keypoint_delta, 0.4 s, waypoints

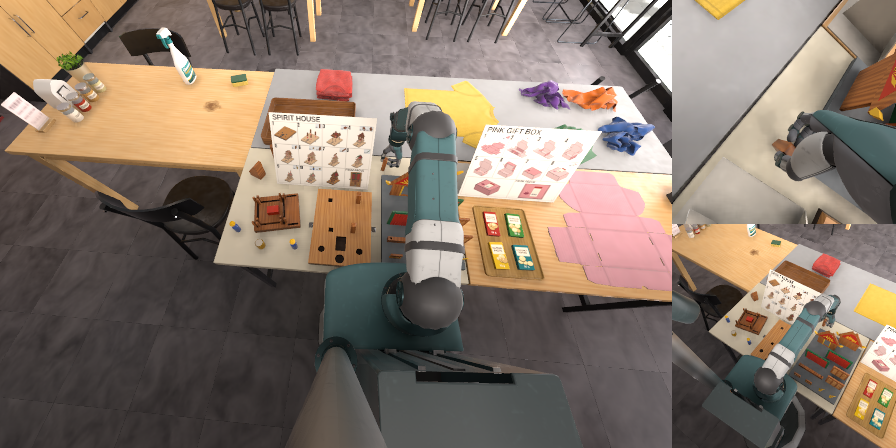R 209 810 697, -59 80 11, 79 60 -14, 9, tips 18 51 119, 23 75 96, 5 77 103. Base. Head 1 65. Camera 856, 0 91 42, 100 0 0

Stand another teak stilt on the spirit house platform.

R500490500507506499492494501t501518488i500498500m500498500
